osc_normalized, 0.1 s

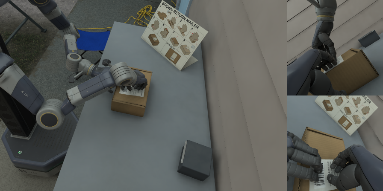R 571 -24 912, 0 7 -100, 51 86 6, 11, tips 17 33 124, 21 60 125, 4 58 124, -13 61 122, -27 63 109. L 496 -24 877, 70 -17 -69, -68 11 -72, 66, tips 15 -7 124, 21 -87 125, 4 -87 125, -12 -87 122, -27 -90 109. Base. Camera 584 -675 1663, 5 63 -77, 98 11 15

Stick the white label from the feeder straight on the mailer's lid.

[0.040, -0.006, 0.003, 0.000, 0.000, 0.000, 0.75, 0.000, 0.000, 0.000, 0.000, 0.000, 0.000, 0.000, 0.000, 0.000, 0.000, 0.000, 0.000, 0.000, 0.000, 0.000, 0.002, 0.000, -0.001, 0.000, 0.000, 0.000, -0.05, 0.000, 0.000, 0.000, 0.000, 0.000, 0.000, 0.000, 0.000, 0.000, 0.000, 0.000, 0.000, 0.000, 0.000, 0.000, 0.000, 0.000, 0.000]
